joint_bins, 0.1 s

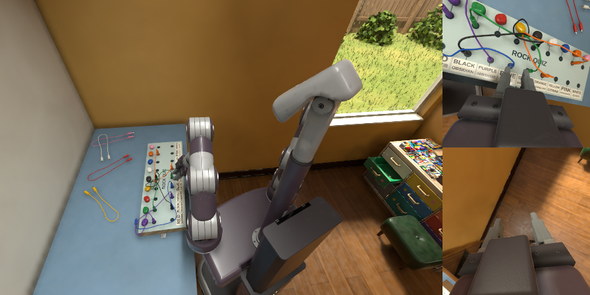R joints 62 -13 31 122 1 7 12, 234 -518 258, 26 -48 -84, -95 -28 -13, 60. L joints -23 31 14 114 -67 38 162, 445 159 139, 29 49 -82, 95 -26 18, 25. Torso joints 674. Base. Camera -250 337 1043, 60 -38 -70, -50 -87 5

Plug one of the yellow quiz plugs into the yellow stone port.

128 128 128 128 130 128 126 164 145 129 120 124 158 121 107 80 128 128 128 128
